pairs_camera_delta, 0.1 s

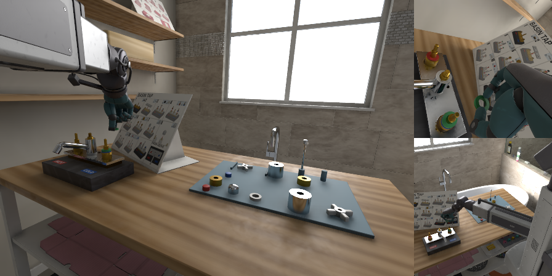R -294 -24 640, -7 97 24, -24 -25 94, 2, tips 18 32 104, 18 65 105, 7 32 73, -8 29 66, -17 31 58. Base. Camera 273, 3 -97 -22

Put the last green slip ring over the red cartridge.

position x=-52 y=-2 z=+14 rotation rx=+0.6 ry=-1.5 rz=+0.1 grip=-2 thumb thumb_x=+0 thumb_y=+4 thumb_z=-2 index index_x=+1 index_y=-4 index_z=-1 middle middle_x=+0 middle_y=+0 middle_z=+0 ring ring_x=+0 ring_y=+0 ring_z=-1 little little_x=+1 little_y=+0 little_z=+1 | base forward=+0 left=+0 turn_left=+0.0
